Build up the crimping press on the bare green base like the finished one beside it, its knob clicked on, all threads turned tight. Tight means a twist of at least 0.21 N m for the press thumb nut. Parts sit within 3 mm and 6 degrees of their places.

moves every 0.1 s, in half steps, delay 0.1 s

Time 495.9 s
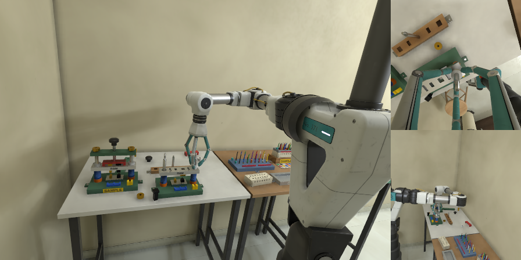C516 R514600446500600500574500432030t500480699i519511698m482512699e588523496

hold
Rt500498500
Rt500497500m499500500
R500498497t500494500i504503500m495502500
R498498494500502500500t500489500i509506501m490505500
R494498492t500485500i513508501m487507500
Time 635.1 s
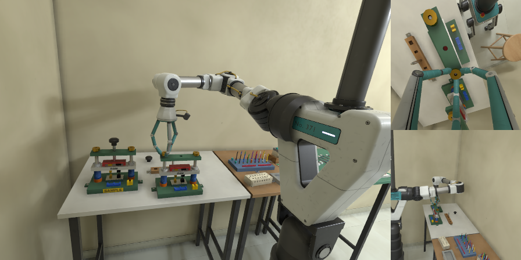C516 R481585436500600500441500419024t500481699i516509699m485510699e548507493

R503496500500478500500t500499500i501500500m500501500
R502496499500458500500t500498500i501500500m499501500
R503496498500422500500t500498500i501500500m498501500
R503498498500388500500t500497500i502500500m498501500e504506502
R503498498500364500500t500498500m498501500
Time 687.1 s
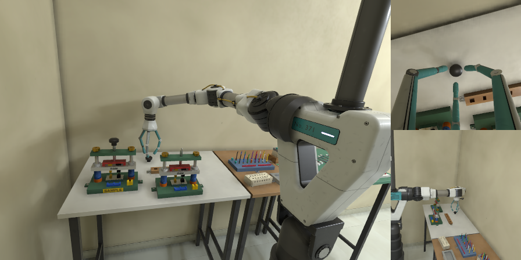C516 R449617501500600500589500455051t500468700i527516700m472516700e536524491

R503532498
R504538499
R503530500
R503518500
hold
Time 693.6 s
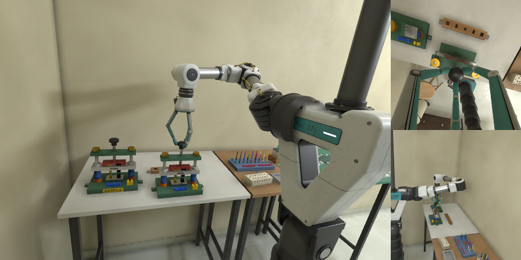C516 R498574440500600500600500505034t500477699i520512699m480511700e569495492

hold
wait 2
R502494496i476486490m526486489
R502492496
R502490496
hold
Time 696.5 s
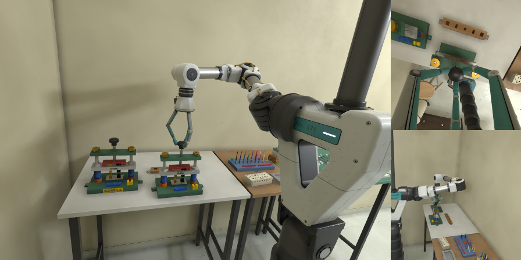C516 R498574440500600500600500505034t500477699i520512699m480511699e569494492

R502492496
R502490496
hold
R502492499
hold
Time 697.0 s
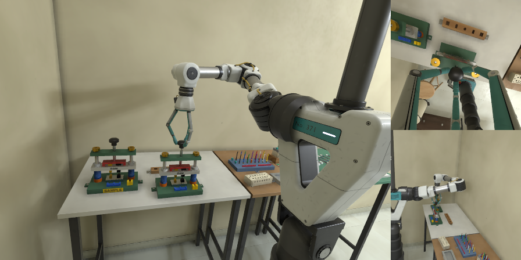C516 R498573440500600500600500505034t500477699i520512699m480511699e569494492

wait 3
R502498499
R502500499t500516495i474488490
R503502500
R502502499
R503504498
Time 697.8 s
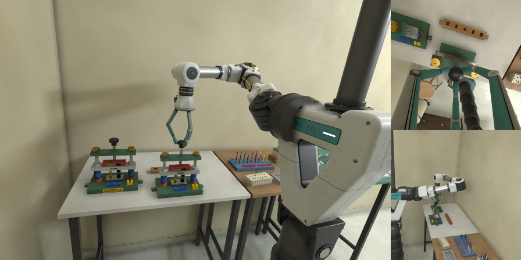C516 R498573441500600500600500505034t500477699i520512699m480511699e570494492

R503504498
R503506498
R502506499
R502506499
R500506497
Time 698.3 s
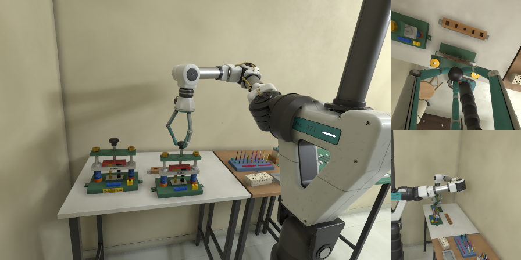C516 R498574441500600500600500505034t500477699i520512699m480511699e570494492

R502506496
hold
Ri475487491m526486490
hold
hold
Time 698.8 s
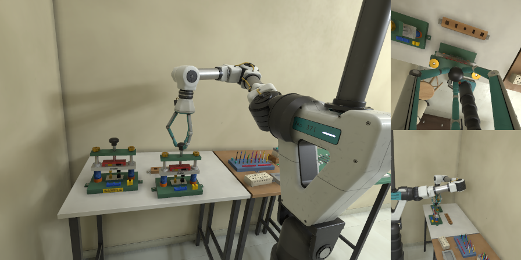C516 R498576441500600500600500505034t500477699i520512699m480511699e569494492

Rt500527491i462480483m538478481
R502498499t500537485i452474474m548472472
Rt500538485i451473473m549472471
R502500499m549471471
Rt500536486i450473473
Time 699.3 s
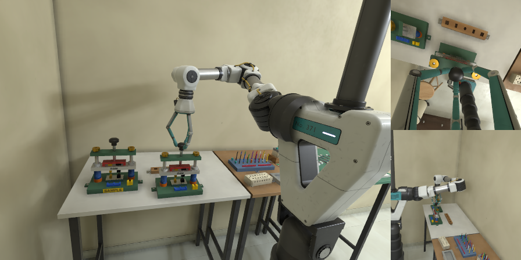C516 R498576441500600500600500505032t500478698i520512699m481512699e569494492

R500502497
R502504496
R502508496
R503510498
R502512499
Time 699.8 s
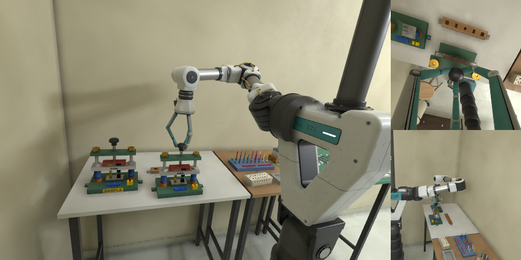C516 R498576441500600500600500505032t500478698i520512699m481511699e569494492

R502514499
R502518499
R502520499
R500522500t500538484i452472474m548472474
hold
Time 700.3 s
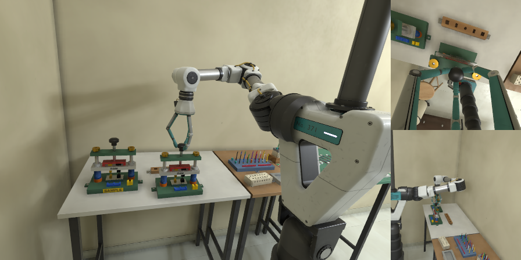C516 R498577440500600500600500505032t500478698i520512698m481511698e569494492

R500520500
hold
hold
R500514500
R500508500
R500502500
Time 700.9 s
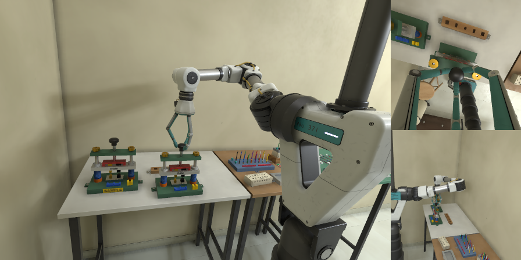C516 R498577440500600500600500505032t500479697i520512698m481512699e569494492

R502496499t500529489i462478482m537478482
R502496499t500510497i486492496m513492496
Rt500499500i500500501m500500501
Rt500499500i501501500m499500500
Rt500499500i501501500m499500500
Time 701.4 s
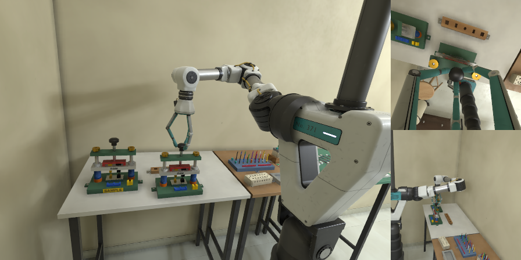C516 R498577441500600500600500505037t500476698i522513699m479513699e569494492

Rt500499499i501501499m499501499
Rt500497500i502501500m498501500
Rm498501500
Ri502501500m497501500
Rt500498501
Rt500497501i502501500m498501500
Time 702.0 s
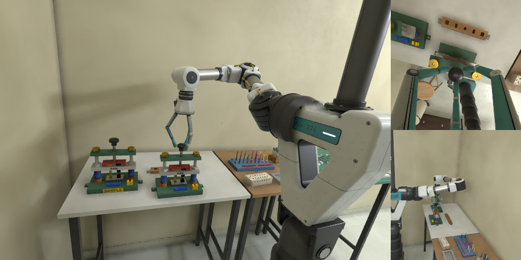C516 R498577441500600500600500505045t500472698i525515699m475515699e569494492

Rt500497501
Rt500498501
hold
Rm499500500
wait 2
R502476496t500494500i506503500m494503500
R503452493t500488500i511506500m490506500
R506424484t500485500i513507500m487507500
R510410473
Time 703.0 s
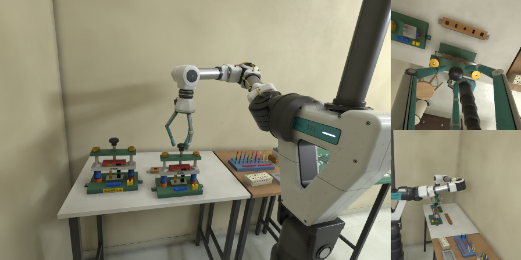C516 R498573440500600500600500505065t500461699i533520699m467519699e570494492

R514410458e486502501
R515418449
R517438451
R512454459
R509470471
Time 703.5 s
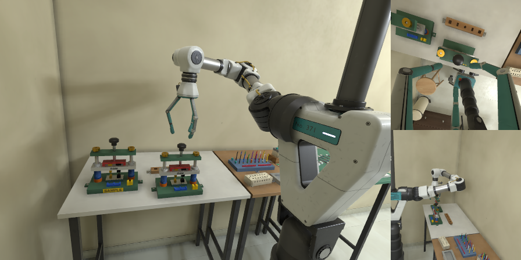C516 R500557433500600500600500505079t500454699i540523699m460523699e565494492

R506482481
R505490489
hold
hold
hold
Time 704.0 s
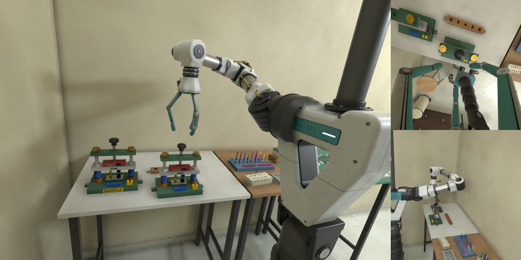C516 R501554430500600500600500505079t500454699i540523699m460523699e563494492

hold
hold
hold
hold
hold
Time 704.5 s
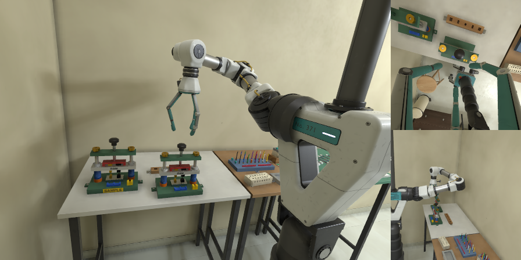C516 R501554430500600500600500505079t500454699i540523699m460523699e563494492

hold
hold
hold
hold
hold
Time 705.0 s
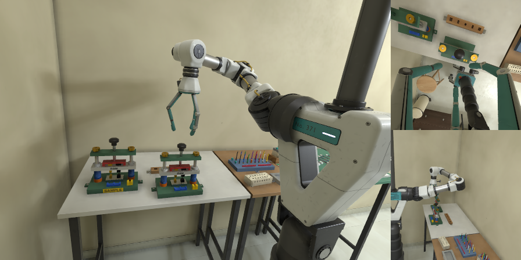C516 R501554430500600500600500505079t500454699i540523699m460523699e563494492

done
